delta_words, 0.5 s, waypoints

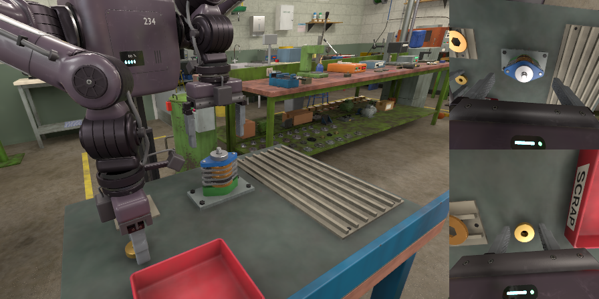R -167 322 333, 0 100 0, 51 0 -86, 54. L -24 188 517, 0 100 0, 87 0 50, 110. Base. Camera 1219, -2 40 92, 100 4 0

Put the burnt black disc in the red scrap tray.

R left 1 up 15 L right 2 down 40 near 1 B500500500
